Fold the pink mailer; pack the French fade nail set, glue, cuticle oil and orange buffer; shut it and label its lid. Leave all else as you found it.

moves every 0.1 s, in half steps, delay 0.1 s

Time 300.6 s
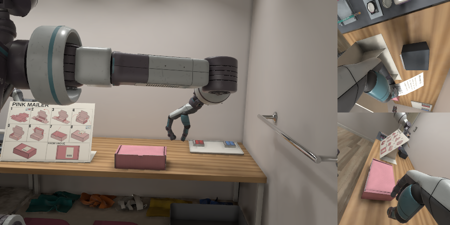C511 R514603638500600500409500542031t521532653i530583655m506583654e542522522 L337585695598512519501414550000t522451653i525434655m509445581e240522597

L507462500499500498500
L514424501497500499500
L520398502496500500500e505450504
L528398500494502501500e513446511
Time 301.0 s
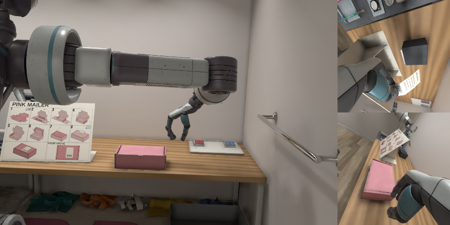C511 R514603638500600500409500542031t521532653i530583655m506583654e541522522 L339575696598511519500414551000t522451653i525434655m509445581e240520597

R500500500 L551406499493502500500
L572424496
L592448493495500499500t501493498i501506498
L603464492t500495498i500504498e541478529
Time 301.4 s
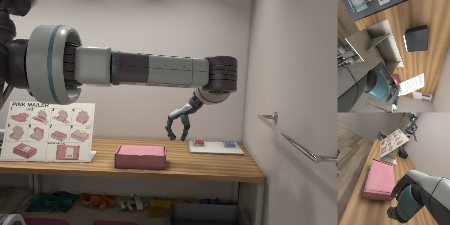C511 R514603638500600500409500542031t521532653i530583655m506583654e541522522 L351557695598512518501416555000t522451653i525434655m509445581e243510600

L610480489497500499500i500505498e548482534
L610482489497500499500e549484531
L611484487496500500500i501505498e555486532
L609484488e556486531
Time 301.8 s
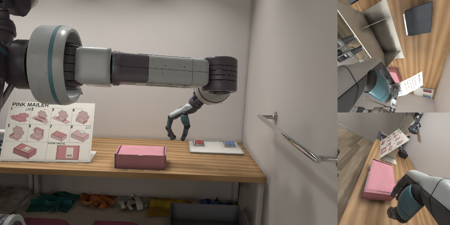C511 R514603638500600500409500542031t521532653i530583655m506583654e541522522 L374552693598513517501418557000t522451653i525434655m509445581e253506607

L609484488497500499500e562484533
L610490485
L610490480497500499500
L607494472
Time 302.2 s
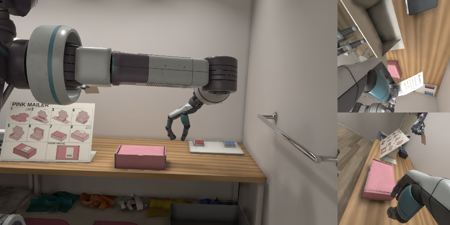C511 R514603638500600500409500542031t521532653i530583655m506583654e541522522 L398549690598513517501419559000t522450653i525434655m509445581e266503613

L604504463496500500500t501494498i501507498m500500499
L600510456t501496499i501505499e554492519
L596518449497500499500e550494517
L591522442497500499500t501495499i501506498e546496514
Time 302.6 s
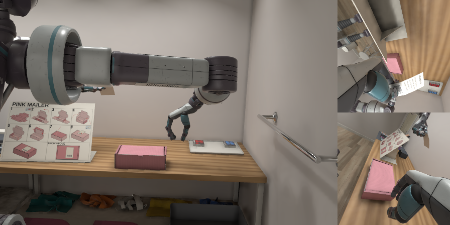C511 R514603638500600500409500542031t521532653i530583655m506583654e541522522 L420550681598514516501421561000t522451653i525434655m509445580e278502618

L588528437496498500500t501493498i501507498m500499499e546502514
L584530435t501492497i501508497e545500513
L583532433497500499500t500491497i501509497e549498512
L583532433497500499500t501489496i502510496m500500499e555504514
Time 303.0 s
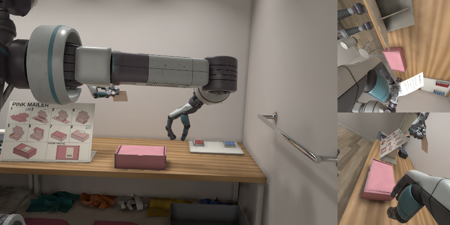C511 R514603638500600500409500542031t521532653i530583655m506583654e541522522 L438556668598514517501422563000t522451653i525435655m509444580e288502621

L583534433496500500500i502510496e556502511
L581538432t501491497i501508497
L576546436497500499500t501490497i501510496
L567556434497500499500
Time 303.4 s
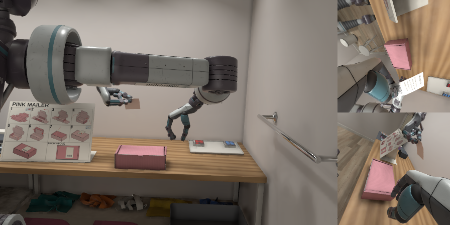C511 R514603638500600500409500542031t521532653i530583655m506583654e541522522 L456564654598514516501424565000t522450653i525435655m509444579e300502624

L558568434497500499500
L549576438498500501500
L541584440498500501500
L535584442498500501500
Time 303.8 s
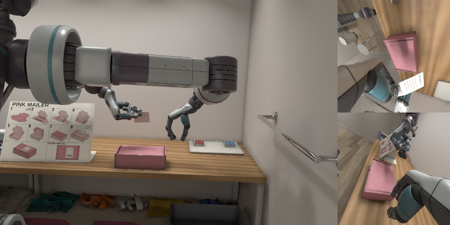C511 R514603638500600500409500542031t521532653i530583655m506583654e541522522 L468579640598515516501425566000t522450653i525434655m509444579e311508625

L529578447
L522564459498500501500
L512538477t501494498i501507498
Lt501497499i501504499
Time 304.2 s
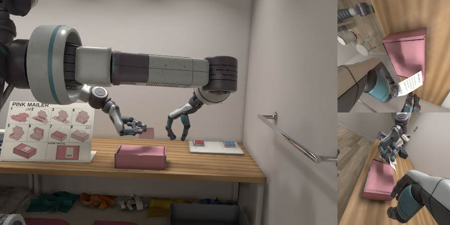C511 R514603638500600500409500542031t521532653i530583655m506583654e541522522 L474594630598515516501426567000t522450653i525434655m509444579e319516626

Lt501496499i501505498m500500501
Lt501496499m500500502
Rt500502500i500498500m500499500 L501502497i500504499
Rt500505500i500495500m500496500 L500518496499504503500
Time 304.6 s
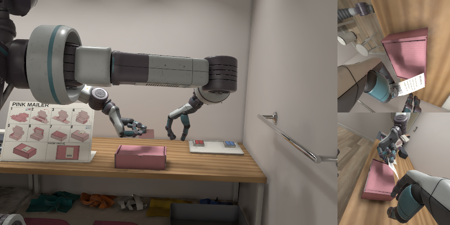C511 R514602638500600500409500542031t521532653i530583655m506583654e541522522 L473594630598515516501426567000t522450653i525434655m509444580e319517626

Rt500505500 L499534494500508507500m500501501
Rt500504500i500495500m500496500 L499536494
R494500501t500503499i500497499m500499500 L500528493499502503500
R467500504498502497500t501514496i500490497m500496499 L500522493493500500500
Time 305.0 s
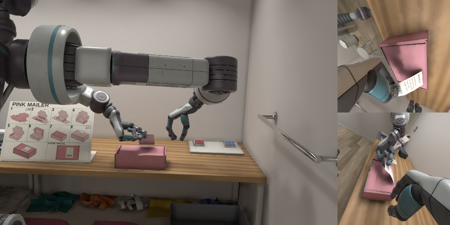C511 R514603638500600500409500542020t522538653i530578655m506579654e541522522 L473600628598518512506426567000t522451653i525434655m509445581e321520626

R437502508496506493500t500501500i501500500m500498500 L500514493486500499500
R413502511495506491500t500507498i500496499m500498499 L498512492479500501500e495534499
R404502511497506490500t499493502i500505502m500501501 L499514491475500501500e496540498
R413504511498506492500t500501500i500499500m500499500 L501516490472500500500e497548495
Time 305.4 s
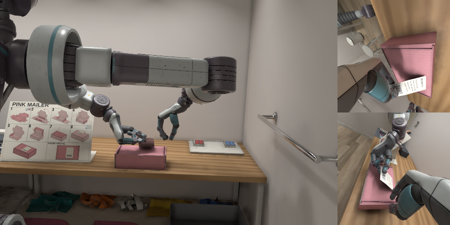C511 R500603639505600497411506545010t522545651i530573653m506576653e541522524 L473604626597520510506434575000t522451653i525434655m509445581e321526625

R432504508497506495500t501510497i500494498m500496499 L500518493472500500500e499552494
R463502504498504497500t500497501i500502500m500500501 L501516497476500498500e500548493
R486502499m500502501 L502516499478500499500
Ri500506502 L501508502487500498500
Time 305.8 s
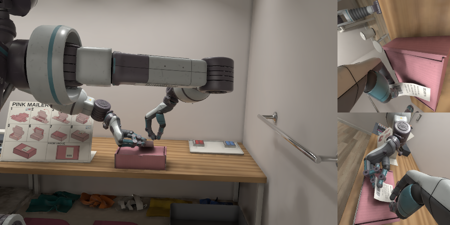C511 R488604640510599495413511548009t522545652i530573653m506575654e540522529 L473608625597522506506450586000t522451653i525434655m509445581e320536624

hold
L500502500500500500500
L500500500
R497502502
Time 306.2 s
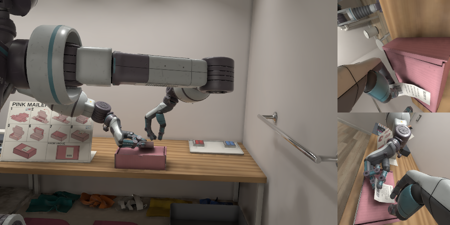C511 R488604640509599495413510548018t521539653i530577655m506577655e540522529 L473608625597522505506453588000t522451653i525434655m509445581e321539624

R480516502
R463532501
R462540499
R471540501
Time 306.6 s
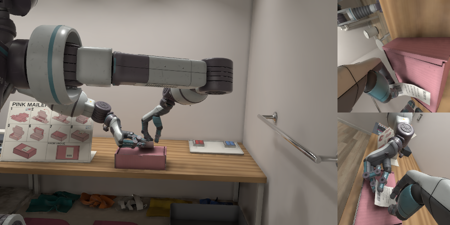C511 R483608640509599495413511548018t521539653i530577655m506577655e540523531 L473608625597522505506453588000t522451653i525434655m509445581e321539624

R483534499
R495530499
R500516500
R502510499 Li501506498
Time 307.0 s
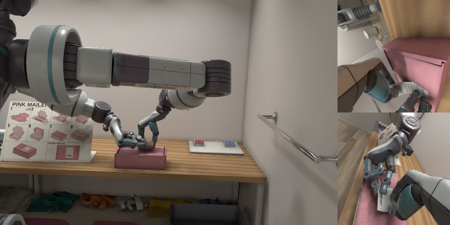C511 R480614641509599495413510548017t521539653i530576654m506577654e539525533 L473608625597522505506453588000t522451653i525434655m509445581e321539624

Li501505498
Lt500495499i501506498
Lt500497499i500503499
Lt500499500i500501500
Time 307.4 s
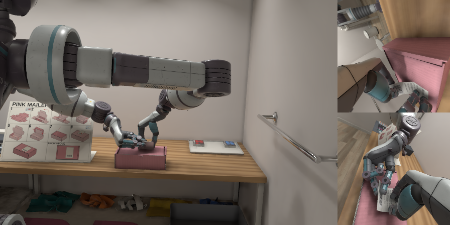C511 R480614641509599495413510548017t521539653i530576654m506576654e539525533 L473608625597522505506453588000t522451653i525434655m509445581e321539624

Rt502500501i500502501 Lt500501500i500499500
hold
Rm499501501 Lt500501500i500499500
Rt502499500m500501500 Lt500502500i500499500
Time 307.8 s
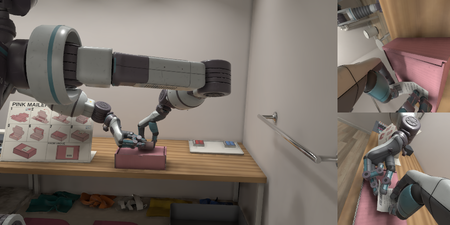C511 R480614641509599495413510548017t521540654i530576655m506577654e539525533 L473608625597522505506453588000t522452653i525433655m509445581e321539624

Ri500503501 Lt500503500i499496500
Lt500507500i499491500m500500503
Li498489499m500500507
Rt502499500 Li498490500
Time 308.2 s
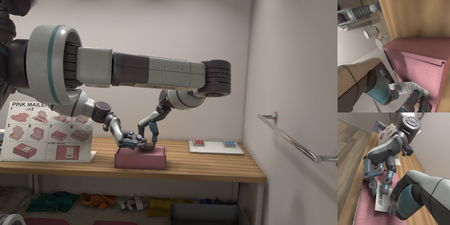C511 R480614641509599495413510548017t521539653i530576655m506577654e539525533 L473608625597522505506453588000t521457653i524429654m509445583e321539624

Ri500504500 Li499492500m500499504
Rt500500499 Li499494501m500500503
Rt499500500i500505501m500500501 Lm500500503
Ri500505502 Li499497501
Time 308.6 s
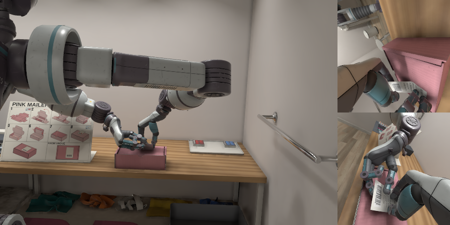C511 R480614641509600496413510548017t523539653i530576654m506577654e539526533 L473608625597522505506453588005t521459653i524422654m509445590e321539624

Rt499500500m499500501 Li499498501m500500502
Ri500505502 Li499499501m500500502
Ri500506501 Li499500501
L502498499
Rm500501500 L503486489
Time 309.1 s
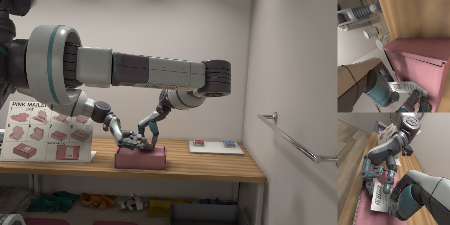C511 R480614641509600496413510548017t522539653i530576654m505576654e539525533 L473608625597522505506453588005t522459653i523422655m509445592e320539624

Ri500506502 L502474476i499500500
Rm500502501 L497466453
L494464436i500498500
L485468432i500501500
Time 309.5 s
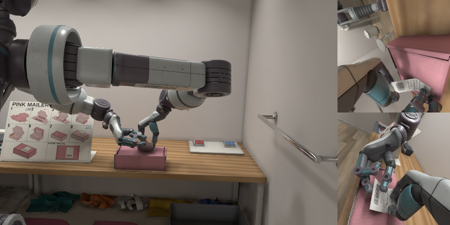C511 R480614641508600495413510548018t522539653i530577654m505577654e539525533 L473604620597522505506453588005t522459653i523423655m509445593e319535624

L476470433
L457470440i500501500
L437472447
Rm501499499 L425474454
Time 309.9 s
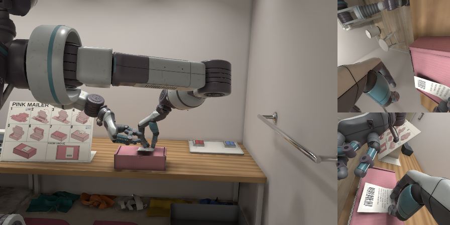C511 R480614641508600495413509548018t522539653i530577655m505577655e539525533 L468597606597522506505453588004t522460653i524424655m509445593e313527625

L425476457
L433478463
L446484469
L469490484
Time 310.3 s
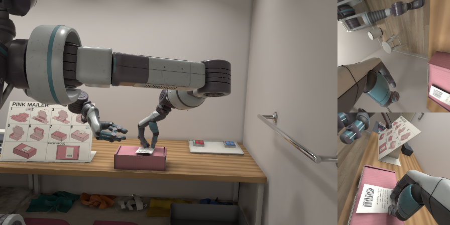C511 R480614641508600496413510548018t522539653i530576655m506576654e539525533 L452591596597522506505453588004t522460653i524424655m509445593e298520624

hold
hold
hold
Ri500506501
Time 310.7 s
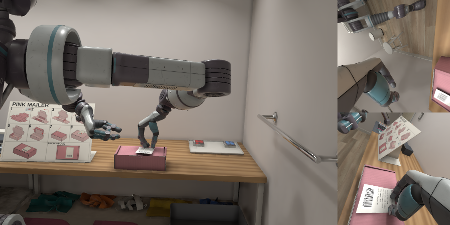C511 R480614641508600496413510548018t522539653i530576655m506576654e539525533 L448590594597522505506453588004t522460653i524424655m509445593e294518624

hold
L502502503
hold
Ri501506502
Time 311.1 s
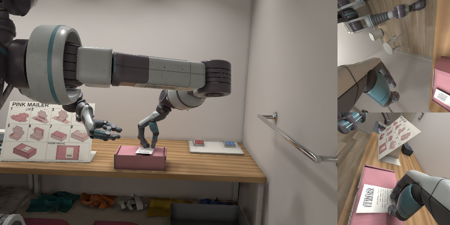C511 R480614641509600495413510548018t522539653i530577654m506576654e539525533 L448590594597522505506453588004t522460653i524424655m509445593e294519624

hold
hold
R502488499e502488499
R500470496i500506502
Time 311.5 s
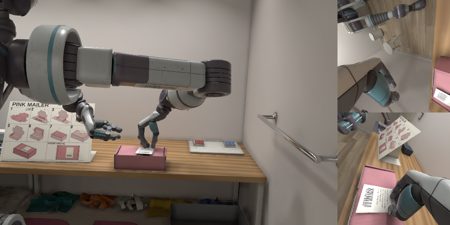C511 R480614641509600496413510548018t522539653i530577655m506576654e539525533 L448590594597522505506453588004t522460653i524424655m509445593e294519624

R496466481501496502500i499500500
R492478460503494505500i499496499
R490492445502494508500i500495498
R490498441503494510500
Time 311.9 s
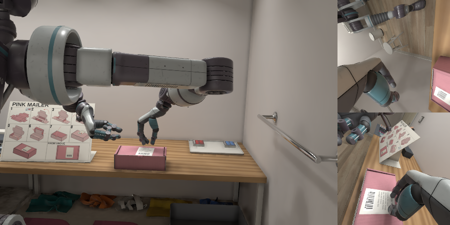C511 R479609637507600497412508546020t522539653i530580656m506576654e540523529 L448590595597522505506453588004t522460653i524424655m509445593e294519624

R489500443503494510500
R490504448503494510500
R492518463
R498532480
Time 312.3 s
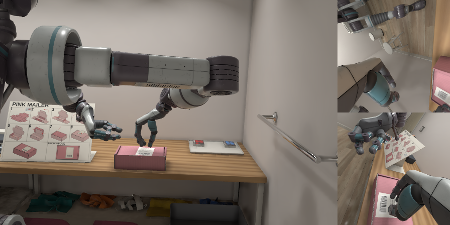C511 R477608625501600500409501542018t522539653i530577654m506576654e542522517 L448590594597522505506453588004t522460653i524424655m509445593e294519624

R499526494
hold
hold
hold
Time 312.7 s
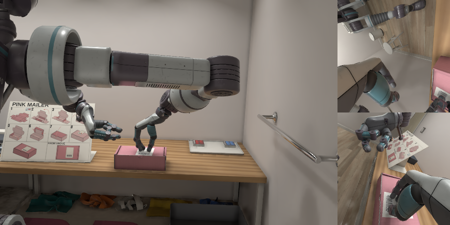C511 R476613622500600500409500542018t522539653i530577654m506576654e542522516 L448590595597522505506453588004t522460653i524424655m509445593e294519624

R500502500
R500506500
R500510500
R500512500
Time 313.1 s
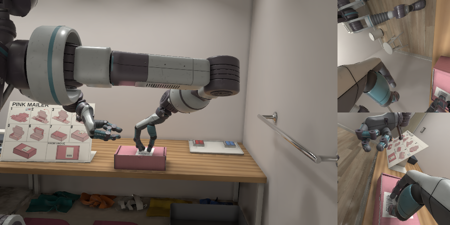C511 R476613622500600500409500542018t522539653i530577654m506576654e542522517 L448590594597522505506453588004t522460653i524424655m509445593e294519624

R500512500
R500512500
R500512500
R500500500t500504499i500498500
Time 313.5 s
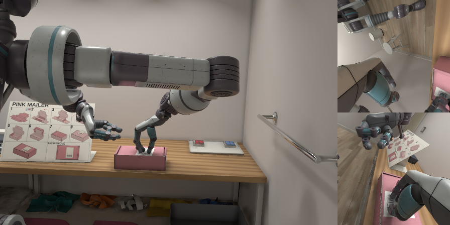C511 R476615622500600500409500542018t522539653i530577654m506576654e542523517 L448590594597522505506453588004t522460653i524424655m509445593e294519624

Rt501511497i500494498m500498499
Rt502518495i500490497m500495499
Ri499491497
Rm500497499
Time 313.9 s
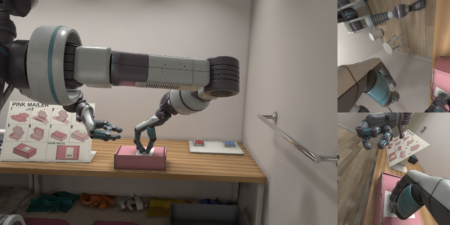C511 R476615622500600500409500542003t522549650i530571652m506574653e542523517 L448590595597522505506453588004t522460653i524424655m509445593e294519624

hold
R502492499t499485504i501509503m499507502 Lt500502500i500499500
R503464501t499481504i501513503m499511502 Lt500505500i500495500
R511438498t499480503i501515502m500512502 Lt500508500i499492500
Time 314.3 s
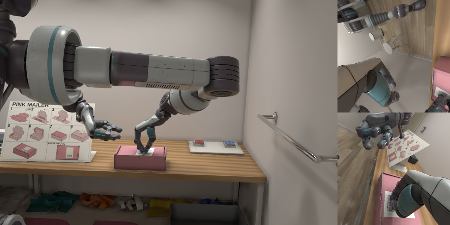C511 R476614622500600500409500542000t522551650i529570652m506573653e542523517 L448590594597522505506453588005t521460653i524424655m509445593e294519624

R540436492t499485501i500512500m500511500 Lt500510500i499490500
R574452483t500487500i500511500m500511500 Lt500511500i498489500
R594466481501500502500t500488500i500511500m500511500 Lt500511500i498489500
R598474480i500508500m500508500 Lt500509500i499491500
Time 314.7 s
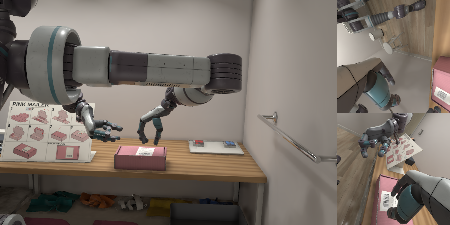C511 R484603621500600500409500542040t521528653i530588654m506588654e543520510 L448590595597522505506453588021t521471653i523413655m509445593e294519624

R598476480 Lt500506500
R596476481
R596474481
R594476481
